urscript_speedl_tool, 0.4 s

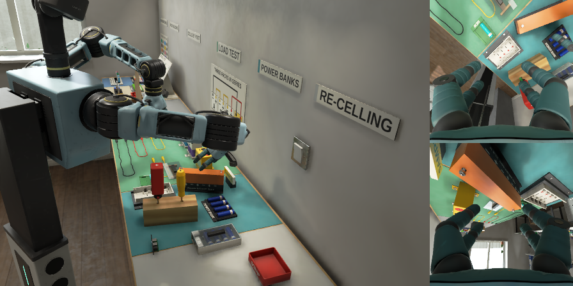R -19 611 1149, -49 76 43, -62 4 -78, 65, tips 19 -40 131, 19 41 131, -19 41 131, -19 -41 131. L -211 476 1141, -2 100 1, 91 2 -41, 62, tips 19 39 131, 19 -39 131, -19 -39 131, -19 39 131. Base. Camera 762, 1 42 91, 100 -3 0

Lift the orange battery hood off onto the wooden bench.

speedl(in_tool([-0.013, -0.040, 0.032, -0.29, 0.98, -0.84]), a=5) # right
rq_move(169) # right
set_thumb([0.000, 0.015, -0.002]) # right
set_index([0.000, -0.024, -0.002]) # right
set_middle([0.000, -0.024, -0.002]) # right
set_ring([0.000, 0.024, -0.002]) # right
speedl(in_tool([0.001, -0.001, 0.000, 0.00, 0.00, 0.00]), a=5) # left
rq_move(113) # left
set_thumb([0.000, 0.000, 0.000]) # left
set_index([0.000, 0.000, 0.000]) # left
set_middle([0.000, 0.000, 0.000]) # left
set_ring([0.000, 0.000, 0.000]) # left
set_base([0.000, 0.000, 0.000])
